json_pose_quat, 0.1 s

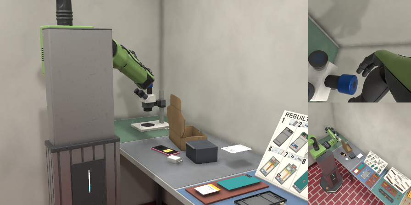R 482 -630 309, -35 -62 -71, 87 -49 -1, 60, tips 15 9 124, 24 84 125, 6 84 125, -10 40 66. Base. Camera -1296 385 561, 84 -50 -19, -51 -86 0
{"arm": {"position": [0.482, -0.630, 0.309], "rotation": [0.189, 0.795, 0.470, -0.334], "gripper": 0.060, "thumb": [0.015, 0.009, 0.124], "index": [0.024, 0.084, 0.125], "middle": [0.006, 0.084, 0.125], "ring": [-0.010, 0.040, 0.066]}, "base": [0.000, 0.000, 0.000]}

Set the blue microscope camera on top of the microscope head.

{"arm": {"position": [0.481, -0.629, 0.337], "rotation": [0.188, 0.796, 0.467, -0.335], "gripper": 0.059, "thumb": [0.015, 0.010, 0.124], "ring": [-0.010, 0.041, 0.065]}}
